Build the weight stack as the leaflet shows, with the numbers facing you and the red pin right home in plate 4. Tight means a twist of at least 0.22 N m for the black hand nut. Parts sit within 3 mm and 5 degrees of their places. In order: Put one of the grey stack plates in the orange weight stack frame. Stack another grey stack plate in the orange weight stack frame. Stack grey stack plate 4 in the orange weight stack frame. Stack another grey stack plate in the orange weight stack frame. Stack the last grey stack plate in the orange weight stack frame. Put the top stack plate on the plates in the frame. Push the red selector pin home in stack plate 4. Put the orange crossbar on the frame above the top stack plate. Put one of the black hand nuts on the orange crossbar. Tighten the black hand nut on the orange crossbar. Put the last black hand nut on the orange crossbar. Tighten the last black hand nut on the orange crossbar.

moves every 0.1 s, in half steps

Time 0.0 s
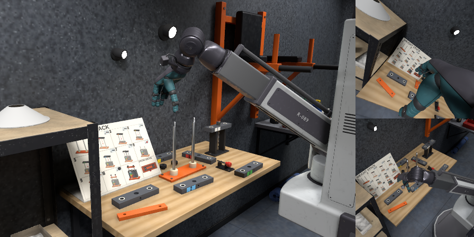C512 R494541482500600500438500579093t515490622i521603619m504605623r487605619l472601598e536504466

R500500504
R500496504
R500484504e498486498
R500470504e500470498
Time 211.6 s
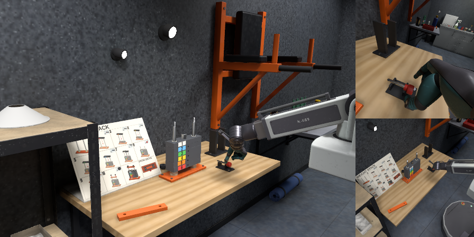C512 R574633607469591529569500572029t515514622i516580623m506537587r491531578l482532570e593580559

R500530502i499494500
R500518502
R500508502t500502500i500495500
Rt500503500i500494500
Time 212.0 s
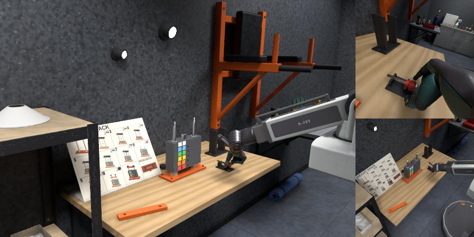C512 R574638607469591529569500572025t515516622i515574623m506537587r491531578l482532570e592584559

Ri500494500
Rt500503500i500494500
Rt500504500i501493499
Rt500504500i501494499
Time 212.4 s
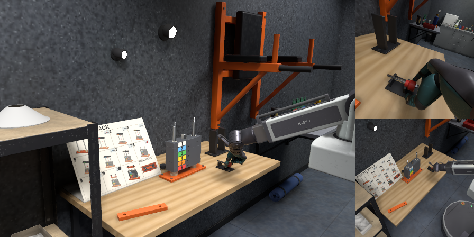C512 R574638607469591529569500572017t515519622i515566623m506537587r491531578l482532570e592584559

Rt499505500
Rt499505500i499505501
Rt500505500
Rt500505500
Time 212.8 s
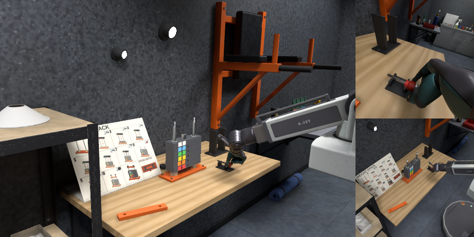C512 R574638607469591529569500572013t515525622i515568623m506537587r491531578l482532570e592584559

Rt500505500
Rt500505500
Rt500505500
Rt500501500i500497500
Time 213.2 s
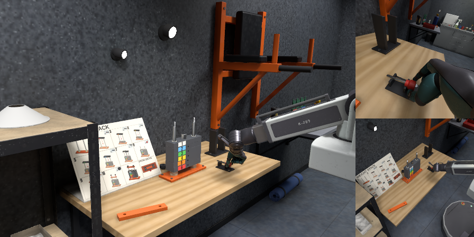C512 R574638607469591529569500572009t515530622i515570623m506537587r491531578l482532570e592584559

Rt501505498i501491499m500499499r500500498l501500500
Rt501511496i502485498m500498496r500499496l501499497
Rt502518493i503481495l502499496
Rt502519493i503483496m501498496r500499496
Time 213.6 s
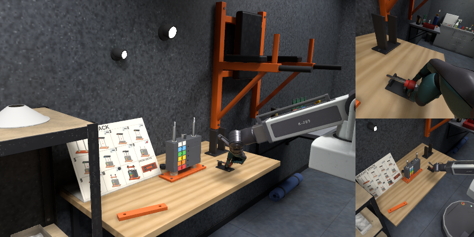C512 R574638607469591529569500572005t515530622i515565623m506535584r492531576l482531568e592584559

Rt502520493i503482495m501498496r500499496l502500496
R500498502t502519493m500498496r500499496l501499496
R500494502m500499496r500499496l501499496
R500490502m500499496r500499496l501499496
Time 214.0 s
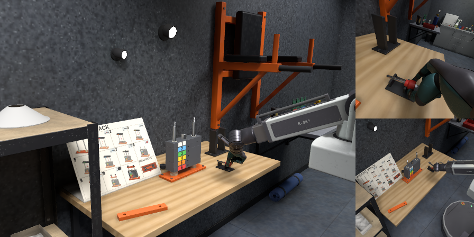C512 R574637607470591529569500572003t515531622i516565623m507533579r492529572l483530563e592583559

R500486500m500499496r500499496l501500497
R498482498m500499496r500499496l501500497
R491480490500502500500m500499496r500499496
R470474464m500499496r500500496l500501498
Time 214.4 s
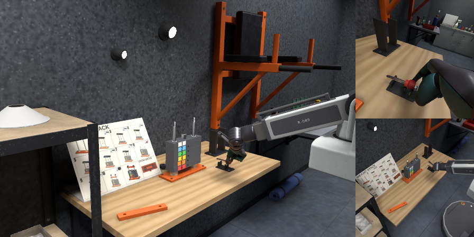C512 R573634606470591529569500572003t515531622i516565623m507532575r492528568l484530559e592580558

R448472437
R433476420502498502500m500500497r500500497l500501499
R427478410502496504500
R427474408502496504500m500501498r500500497
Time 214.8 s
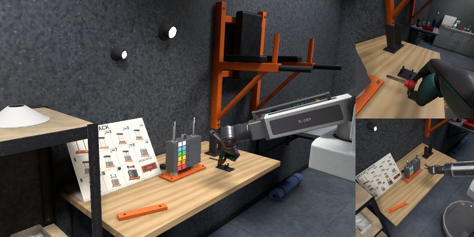C512 R560628589468590531569499573003t515531622i516565623m507532571r492528565l483531557e581576544

R431472408
R439474417500500502500
R450480435500500502500
R466486456
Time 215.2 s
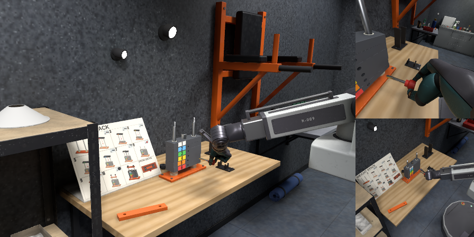C512 R548623573467589532569499573003t515531622i516565623m507533570r492528564l483531556e570573529

R481494477
R492498492
hold
hold
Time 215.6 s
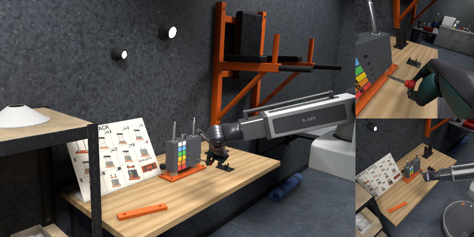C512 R544621568467589532568500573003t515531622i516565623m507533570r492528564l483531556e568572527

hold
hold
R490498509500504500500
R479498515500506500500
R467498524498508500500
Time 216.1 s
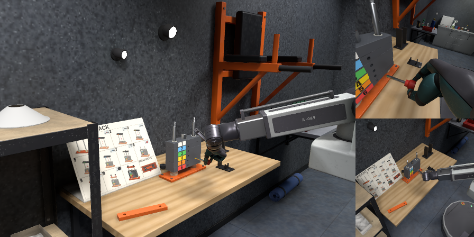C512 R541621570468589532571500571003t515531622i516565623m507533570r492528564l483531556e565572528

R462498530498508498500
R464500532500506498500
R472500530500502500500
R481500521
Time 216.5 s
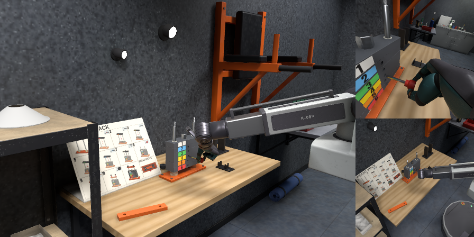C512 R534621576470590533573499568003t515531622i516565623m507533570r492528564l483531556e555572533

R489500513
R492498508
R496498506
R498500506
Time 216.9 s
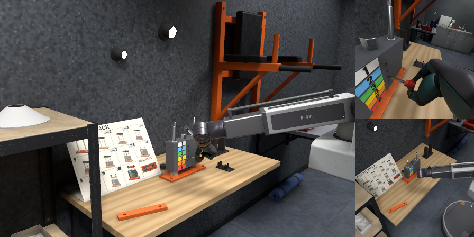C512 R533621577470589533573500568003t515531622i516565623m507533570r492528564l483531556e554572535

hold
hold
hold
R491500511
R479500521t503518494
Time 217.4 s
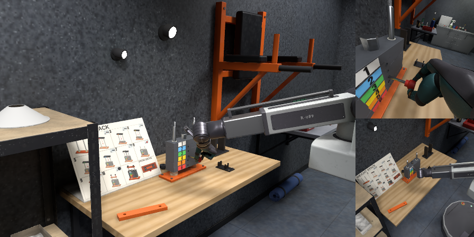C512 R532621578470589533573500568003t515531622i516565623m507533570r492528564l483531556e553572536

R466500534
R460498540
R466498536
R479500523
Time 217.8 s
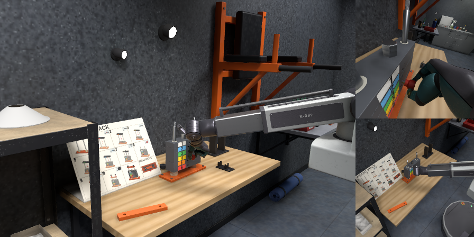C512 R524621585470590533573499568003t516531622i516565623m507533570r492528564l483531556e545572542

R489500513
R494500508
hold
hold
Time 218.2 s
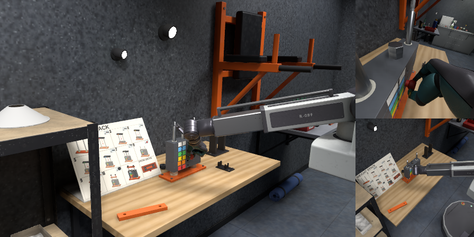C512 R523621587470589533573499568003t514531622i515566623m507533570r492528564l483531556e543572543

R498500502t503513496i502485497
Rt501505499i500495499r500500499
Rt500499500i501500500r500500501
R500500502i501500500r499500500
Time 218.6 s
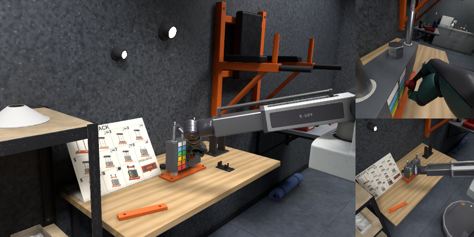C512 R523621587470589533573499568005t514530622i515568623m507533570r492528565l483531556e543572543

Rt500499500i501500500r500500499
Rt501499500i499500500r500500499
R502498500t500497500i499502500
R506496496t501491500i499507500m500500504r500500503l500499503
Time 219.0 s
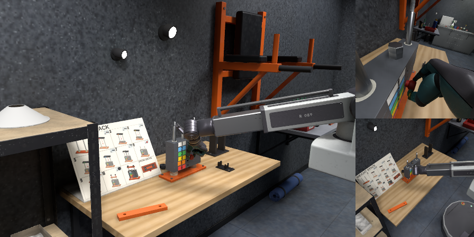C512 R523621586470589533573500568008t514528622i515569623m507533570r492528565l483531557e544572543

R515490479t501488500i500511500m500501505l499500505
R520486459498496498500t501487500i500513500m500502512r499502507l499501510
R504490432496486496500t500488500i500512499m500501506r499501506
R483498411494478492500t500492500i500507499m500501504l500501504
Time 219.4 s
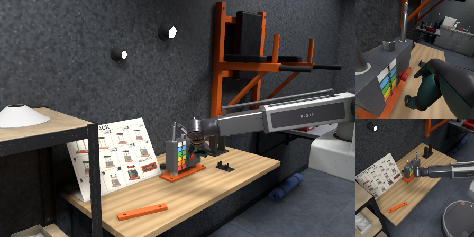C512 R524619574469591529568499573031t515513622i515584623m507534580r492530573l482531565e547570535

R459508404491472490500i500502500m500501503r500501503l500501502
R441518409487468487500m499502507r500501503l500501502
R433522412485464479500r500501503l500501503
R433520410485460475500m500501503r500501503l500500504
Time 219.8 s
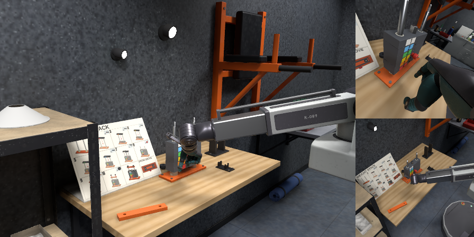C512 R512623553476596514548499588035t515510622i515585623m506536586r492530576l482532568e540570520

R435514407487456475500m500501502
R437506405489450477500
R437502405493450482500
R437502405495450486500
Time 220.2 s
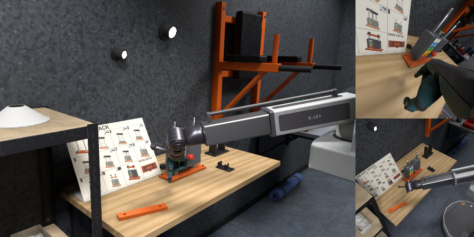C512 R498624531490599502513499599035t515510622i515585623m506536587r492531578l481532570e529570505

R437504405497450488500
R435506405498452492500
R435512405498452492500
R435518407500452494500
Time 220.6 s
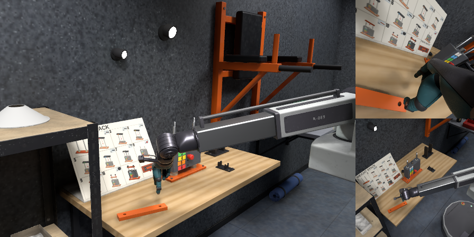C512 R484627510498600500477500597035t515510622i515585623m506536587r492531578l481532570e521571490

R441526417500456496500
R450534431500464496500
R468536456500476498500
R485530481
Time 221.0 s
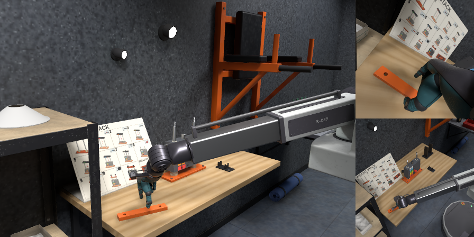C512 R475634497501600500455500589035t515510622i515585623m506536587r492531578l481532570e515577479

R496516496
R500506502498498500500
hold
R500498504500500500500
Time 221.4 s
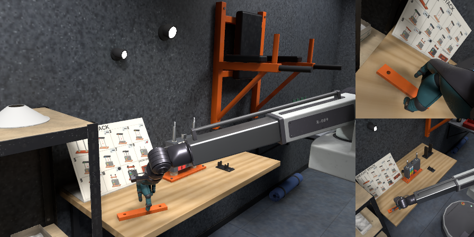C512 R475635496501600500454500589035t515510622i515585623m506536587r492531578l481532570e515579478

R500498504
hold
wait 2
R498510504t500503500i500497500
R498520504500500502500t500505500i500495500
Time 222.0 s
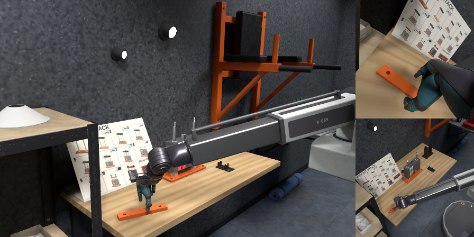C512 R475636496500600500455500589034t515511622i515584623m506536587r492531578l481532570e515580478

R498528504
R498530504i500494500
R498524504i500494500
R500514502
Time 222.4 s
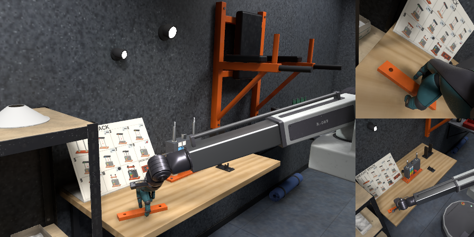C512 R475642497500600500455500589026t515515622i515577623m506536587r492531578l481532570e515585478

R500506502t501502500i500495500
Rt501503500i500496500
Ri500496500
Rt500504500i499496500
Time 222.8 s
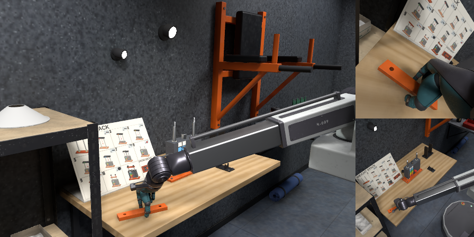C512 R475643497500600500455500589023t515516622i515571623m506536587r492531578l481532570e515586478

Rt500505500i499496500
Rt500505500i500495500
Rt500506500i501500500
Rt500506500i500501500
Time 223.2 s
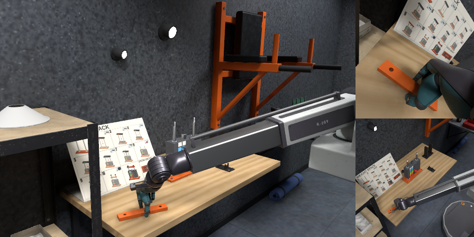C512 R475643497500600500455500589018t515519622i515568623m506536587r492531578l481532570e515586479

Rt500506500
Rt501506500
Rt500507500
Rt500507499
Rt500504499
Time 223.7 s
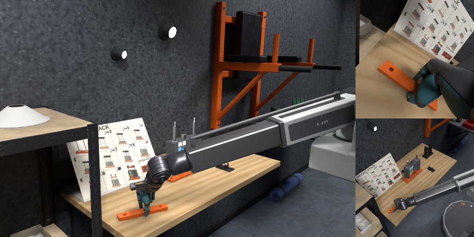C512 R475643497500600500455500589014t515524623i515570623m506536587r492531578l481532570e515586478

Rt501506498i501494499m500500499r500500499l501500500
Rt501511497i501488498m500498496r500499496l501500498
Rt502517495i503483497l502499496
Ri502484497m500498496r500499496
R500498504i502485497m500498496r500499496l502500496
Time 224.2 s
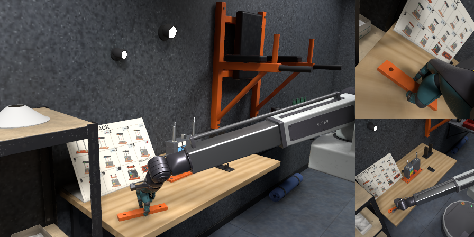C512 R475643497500600500455500589010t515525622i515567623m506534583r492530574l483531566e515586479

R500494502m500498496r500499496l502500496
R500488502m500499496r500499496l501499496
R500482504m500499496r500499496l501499496
R504468508m501499496r500499496l500499496
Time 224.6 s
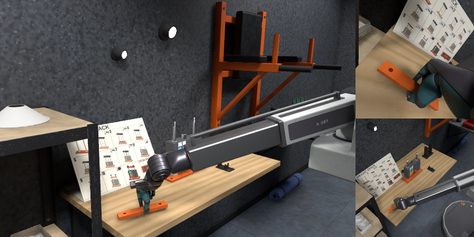C512 R475640497500600500455500589010t515525622i515567623m506533578r492529570l484530561e515584479

R509450514m501499496r500499496
R520430535m500499496r500499496l500500498
R529418558m500499496r500500496
R540420578
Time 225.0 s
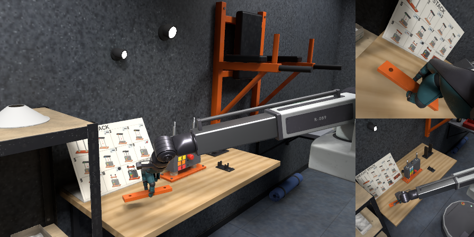C512 R480625506499600500455500589009t515525622i515567623m507532573r492528566l483530558e519572485

R547426586m500500497l500501499
R551432593500498500500
R553438595500496500500m500501498r500500497
R553440595500496500500
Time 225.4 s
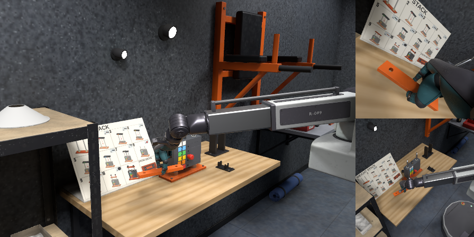C512 R491611526499600500453500588009t515525622i515567623m507532571r492528564l483531557e531559502

R553440595500494500500
R553436595500494500500
R553436593502492500500
R551434591502490500500
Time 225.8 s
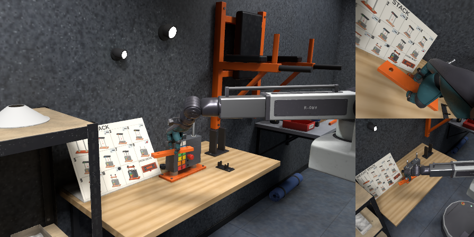C512 R503597546499600500448500585010t515525622i515567623m507533570r492528564l483531556e544548520

R549430589500488498500
R547428590500488500500
R545426592502486500500
R539428594502484500500
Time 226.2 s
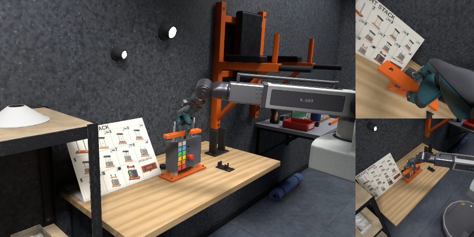C512 R513582565500600500439500579010t515525622i515567623m507533570r492528564l483531556e556535538

R531430598500484500500
R520440607500484500500
R508454608500484500500
R495472598500486500500
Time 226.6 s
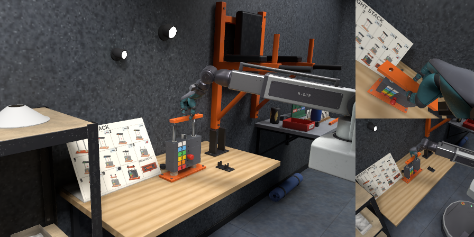C512 R516570587500600500430500571010t515525622i515567623m507533570r492528564l483531556e561524558

R489488583502492500500
R491500551502496500500
R497504522
hold
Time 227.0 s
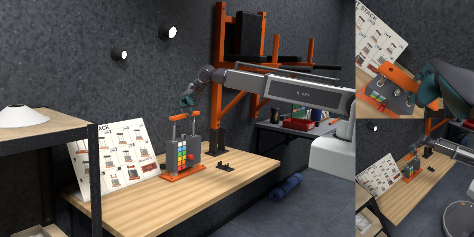C512 R514570596500600500428500569009t515525622i515567623m507533570r492528564l483531556e559524569

hold
hold
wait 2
R500502502498500502500
R500506502
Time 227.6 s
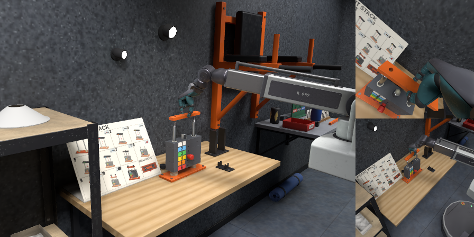C512 R514571596499600500428499569009t515525622i515567623m507533570r492528564l483531556e559524569

R500506502498498502500
R500506502496498504500
R500506504
R500506504
